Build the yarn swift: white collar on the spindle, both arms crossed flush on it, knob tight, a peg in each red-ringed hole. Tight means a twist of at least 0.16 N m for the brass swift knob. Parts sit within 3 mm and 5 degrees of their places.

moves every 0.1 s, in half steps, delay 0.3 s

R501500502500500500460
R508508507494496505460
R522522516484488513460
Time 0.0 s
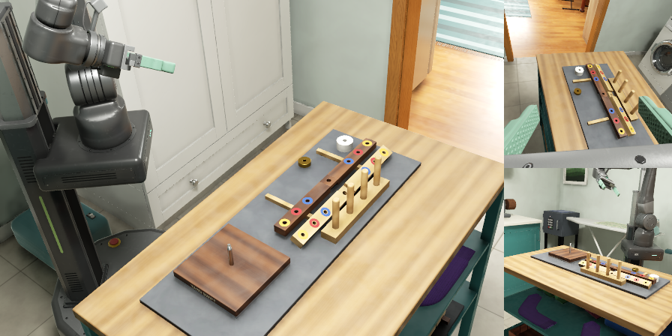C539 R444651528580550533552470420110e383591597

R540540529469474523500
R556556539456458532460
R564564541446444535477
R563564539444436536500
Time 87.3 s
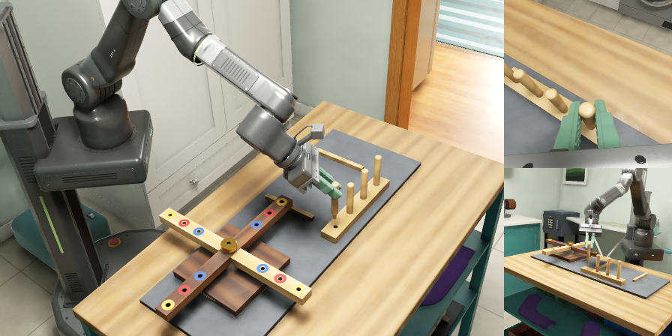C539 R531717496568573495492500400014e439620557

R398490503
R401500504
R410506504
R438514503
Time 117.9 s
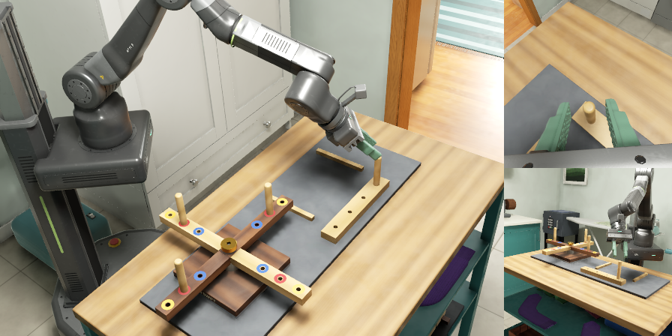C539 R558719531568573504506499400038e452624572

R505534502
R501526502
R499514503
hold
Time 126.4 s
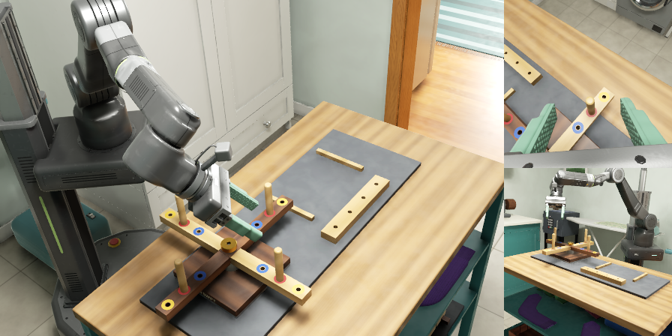C539 R488690449568573504506500400071e417625533

hold
hold
R499500503
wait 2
R499498503
hold
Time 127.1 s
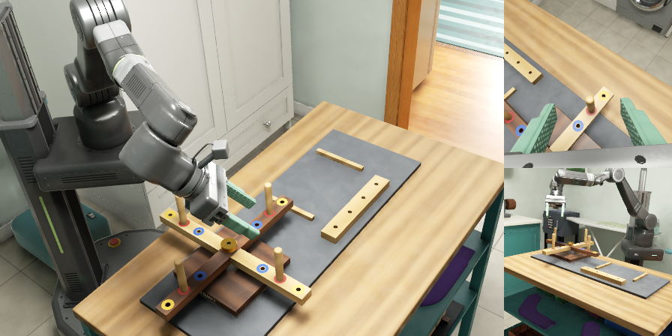C539 R487689449568573504506500400071e417625533

hold
hold
hold
hold
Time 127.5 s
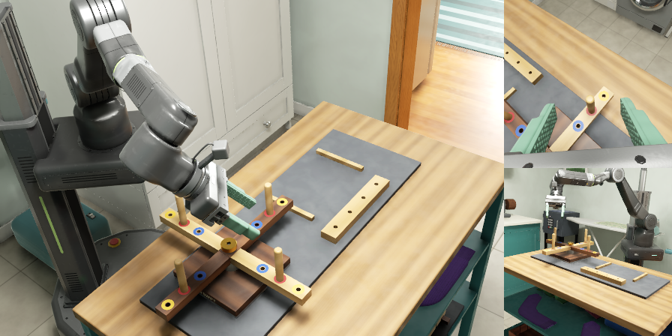C539 R487689449568573504506500400071e417625533

R499498503
hold
hold
hold
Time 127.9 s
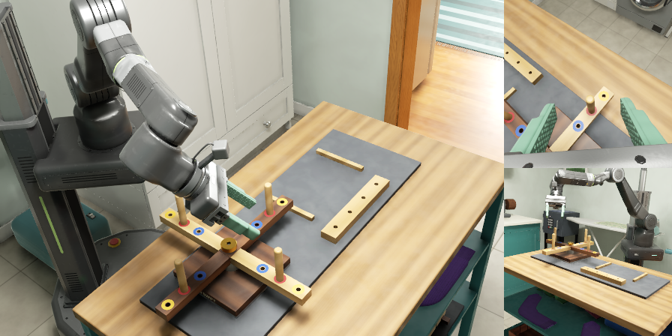C539 R487689449568573504506500400071e417625533

done
